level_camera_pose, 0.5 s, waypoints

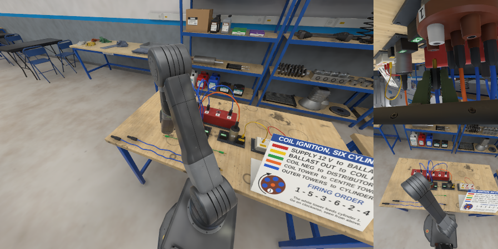R 83 543 586, 86 43 27, -30 0 95, 14. Base. Head 22 44. Camera 658, 0 70 72, 100 0 0
R521636396586543527470500595014 B500500500 E500500

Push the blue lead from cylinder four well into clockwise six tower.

R521636396586542529468500595000
